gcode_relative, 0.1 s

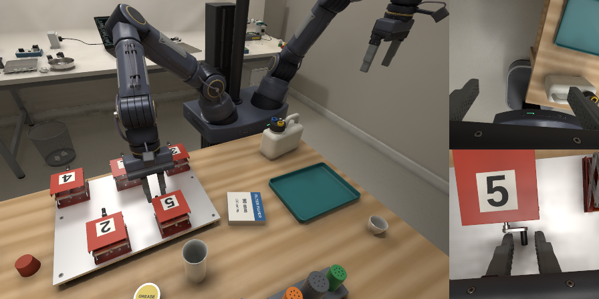R 389 -557 69, 27 -3 -96, -11 -99 0, 26. L 488 116 349, 0 0 -100, 0 -100 0, 110. Base. Camera 811 -661 556, -63 47 -62, 56 83 6

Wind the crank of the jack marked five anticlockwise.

T1 G91 G1 X0.2 Y-0.2 Z-1.8
